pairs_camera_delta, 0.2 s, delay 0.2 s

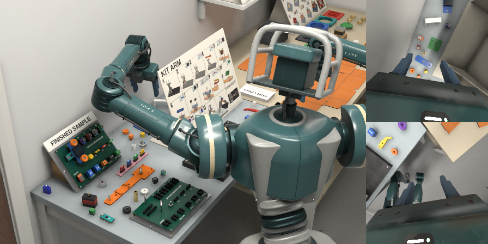R 442 -90 1940, 0 84 54, 91 -23 35, 64. L -132 -112 2001, 10 68 72, 92 21 -32, 71. Base. Camera 1935, 0 -84 -54

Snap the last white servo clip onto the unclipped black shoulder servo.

R: position x=+0 y=+0 z=+0 | L: position x=+34 y=+4 z=+92 rotation rx=+11.3 ry=-7.9 rz=-9.0 | base forward=+0 left=+0 turn_left=+0.0
